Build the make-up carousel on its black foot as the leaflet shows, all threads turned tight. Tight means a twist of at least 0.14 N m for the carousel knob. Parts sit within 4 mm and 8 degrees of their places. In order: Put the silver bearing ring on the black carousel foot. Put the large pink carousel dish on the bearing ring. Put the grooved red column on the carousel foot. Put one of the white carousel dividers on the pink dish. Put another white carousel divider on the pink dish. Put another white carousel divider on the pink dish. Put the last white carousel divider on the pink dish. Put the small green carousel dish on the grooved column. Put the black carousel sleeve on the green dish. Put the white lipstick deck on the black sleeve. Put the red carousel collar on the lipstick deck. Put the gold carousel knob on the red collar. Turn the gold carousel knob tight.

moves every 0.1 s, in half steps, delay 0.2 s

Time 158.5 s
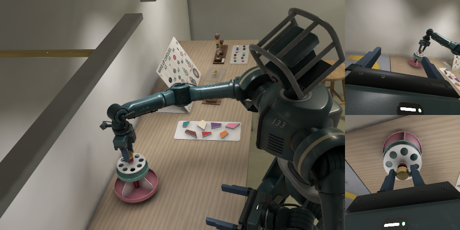C536 R424745523500600500499500600041e482706568 L503695413410506543543500590110e588758396

R501500499497382500500
R500500500497380500500
R500500500497382500500
R501500499500382500500
R501500501500384500500
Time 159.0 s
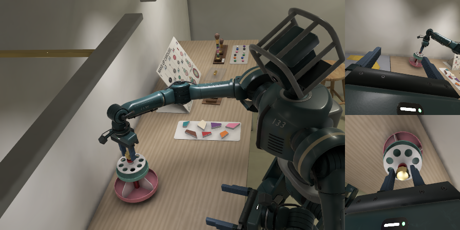C536 R424745523500600500407500537041e482704568 L503695413410506543543500590110e588758396

R501498501499382501500
R501500501497380500500
R501500499499382499500
R500500500500382500500
R500500500499382501500
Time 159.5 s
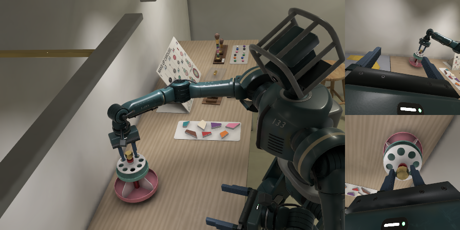C536 R424745523500600500417500444041e482703569 L503695413410506543543500590110e588758396

R501500501497382500500
R501500501499390499495
R500500500500430500500
R500500500500472500495
hold
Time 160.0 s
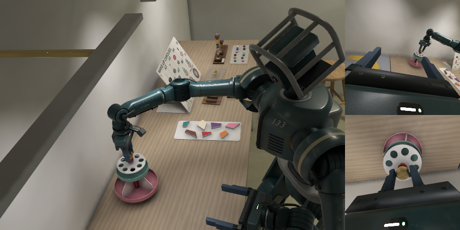C536 R424745523500600500497500400033e482702570 L503695413410506543543500590110e588758396

R500500500500500500495
hold
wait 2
R500500500500548500495
R499500499500598500500
R499500499503620500500
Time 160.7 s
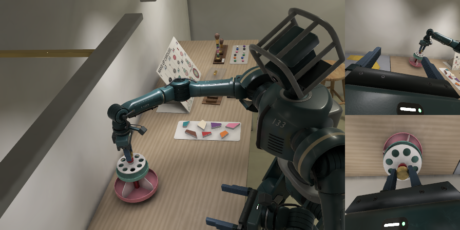C536 R425745523500600500495500400031e482702570 L503695413410506543543500590110e588758396

R499500499503620500500e501508496
R499500499503620500500
R499500499501622499500
R499500499501620499500
R497500500503622500500
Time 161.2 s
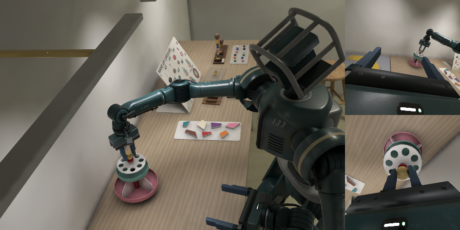C536 R424745523500600500406500466031e482703569 L504695413410506543543500590110e588758397

R497500500503620500500
R497500500500620500500
R497500500500620500500
R497500500501620501500e500514494
R499500501503622500500
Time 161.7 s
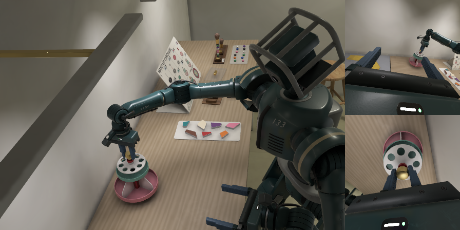C536 R424745523500600500427500568031e482704568 L504695413410506543543500590110e588758397

R499500501503620500500
R499500501503620500500
R499500501501622501500
R499500501501622501500
R499500501501620499500
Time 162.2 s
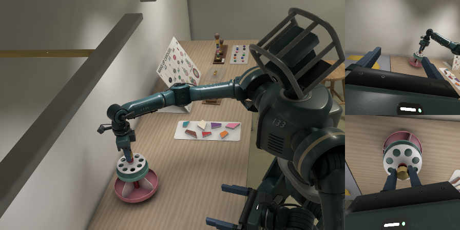C536 R424745523500600500528500596031e482707567 L503695413410506543543500590110e588758397

R501500501501622499500
R501500501503620500500
R501500501503620500500
R500500500501618499500
R501500499501620499500
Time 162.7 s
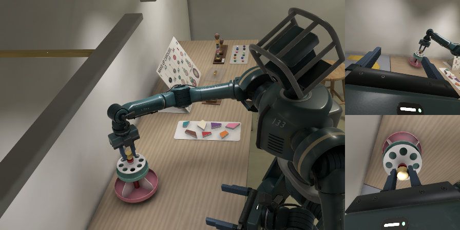C536 R424745523500600500595500530031e482709567 L503695413410506543543500590110e588758397

R501500499501612499500
R500500500501572499500
R500500500500528500500
R500500500500504500505
R500500500500500500500
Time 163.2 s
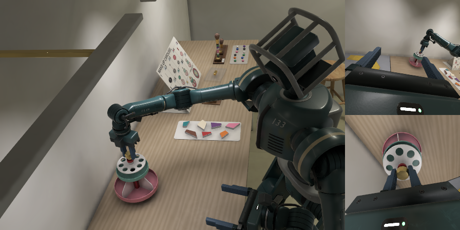C536 R424745523500600500585500447031e482711566 L503695413410506543543500590110e588758397

hold
hold
hold
R500500500500500500511
hold
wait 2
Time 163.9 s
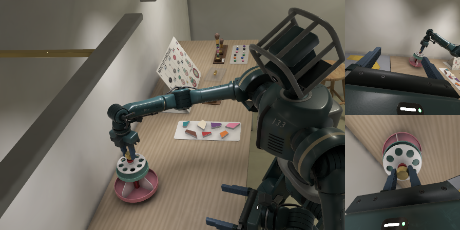C536 R424745523500600500585500447035e482711566 L503695413410506543543500590110e588758397

R500500500500474500500
R499500501500426500500
R499500501499392501500
R497500500497380500500
R499500499499380499500
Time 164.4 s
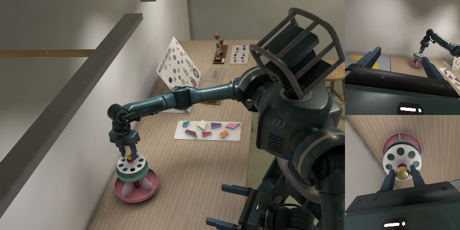C536 R424745523500600500598500478042e482710567 L503695413410506543543500590110e588758397

R499500499499378501500
R499500499499378501500
R499500501499380501500
R499498499497378500500
R501500499499382499500
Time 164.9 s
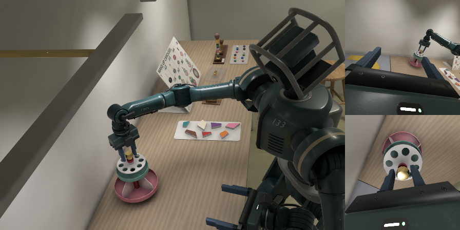C536 R424745523500600500555500583042e482707568 L503695413410506543543500590110e588758397

R500500497500380500500e501498499
R500500497499380501500
R501500499497380500500
R500500500497380500500
R500500500499380501500
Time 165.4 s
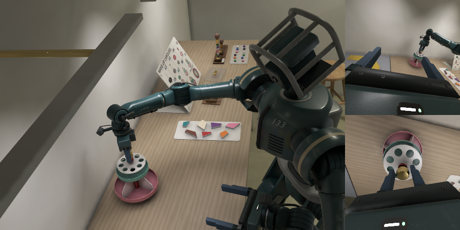C536 R424745523500600500462500592042e482706568 L503695413410506543543500590110e588758396

R500500500499380501500
R501500499500380500500
R503500500499378499500
R501500501497380500500
R501500501497380500500
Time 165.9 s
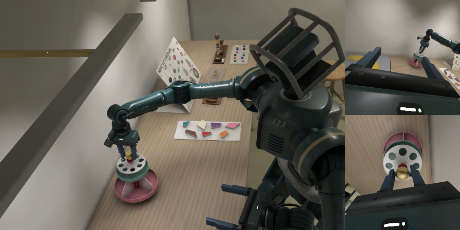C536 R424745523500600500400500498042e482704568 L503695413410506543543500590110e588758396

R500498500499380501500
R500498500500380500500
R501500501500378500500
R501500501497382500500
R500500500497408500495
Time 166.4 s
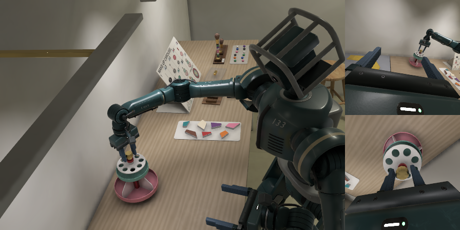C536 R424745523500600500457500410042e482702569 L503695413410506543543500590110e588758396

R500500500500454500500
hold
R500500500500498500495
hold
R500500500500500500495
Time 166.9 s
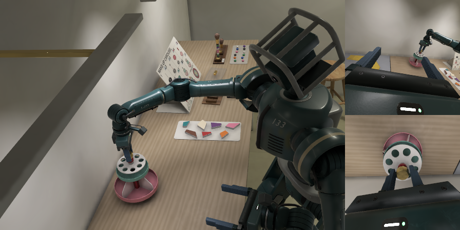C536 R425745523500600500498500400032e482702570 L503695413410506543543500590110e588758396

hold
R500500500500500500495
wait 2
R500500500500550500500
R499500499501598499500
R499500499503618500500
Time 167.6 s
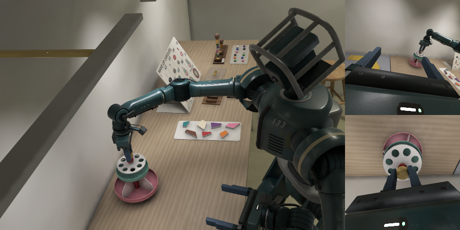C536 R425745523500600500485500401031e482702570 L503695413410506543543500590110e588758396

R499500499503618500500
R499500499501620501500e500512497
R499500499503622500500
R499500499501622499500
R499500499501620499500
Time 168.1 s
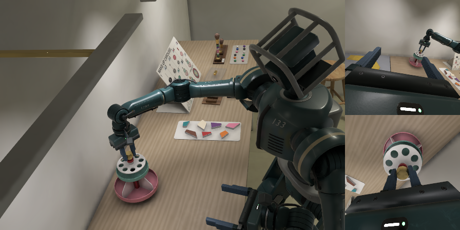C536 R424745523500600500406500467031e482704569 L504695413410506543543500590110e588758396

R497500500501618499500
R497500500501620499500
R497500500503620500500
R497500500503622500500
R499500501501622501500
